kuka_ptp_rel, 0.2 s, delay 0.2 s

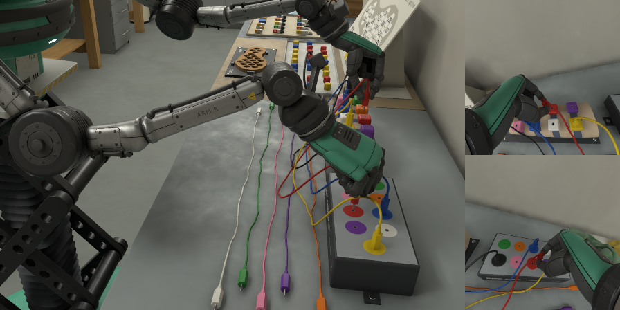R joints 42 13 -16 75 13 -68 36, 669 -193 110, 12 25 -96, 95 -32 4, 0, tips 15 38 123, 16 58 125, 7 45 63, -10 42 56, -22 42 51. L joints 59 10 -34 60 19 -66 49, 713 110 154, 13 -26 -96, -95 -31 -4, 1, tips 16 -35 124, 16 -57 125, 7 -45 63, -10 -44 56, -22 -42 51. Torso joints 310. Base. Camera 555 -814 508, -12 86 -49, 99 14 1

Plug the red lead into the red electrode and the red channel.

R: PTP_REL {A1 0.17, A2 -0.30, A3 -0.29, A4 -1.04, A5 0.16, A6 0.45, A7 -0.41}
R: GRIP(0.3)
L: PTP_REL {A1 0.05, A2 -0.50, A3 -0.42, A4 -1.05, A5 -0.59, A6 0.63, A7 0.17}
L: GRIP(0.3)
